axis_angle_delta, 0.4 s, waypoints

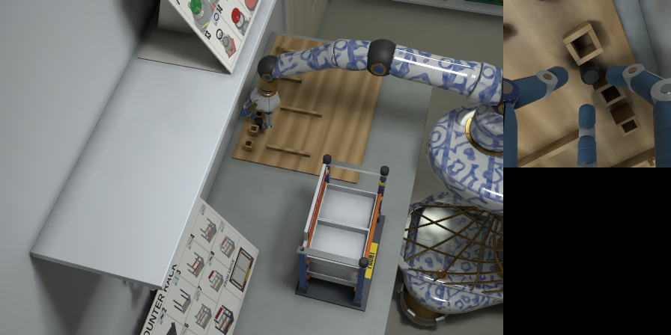R 741 -6 51, 16 0 -99, 51 -86 9, 41, tips 0 -28 147, 25 14 147, -24 14 147. Base. Camera 306 1159 1684, 21 -50 -84, -96 -28 -8

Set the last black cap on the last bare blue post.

position: 0.3 0.0 -2.5; rotation: -0.06 -1.00 0.02 0.2; gripper: 3.1; thumb: 0.0 0.5 0.0; index: -0.5 -0.3 0.0; middle: 0.5 -0.3 0.0
base: 0.0 0.0 0.0
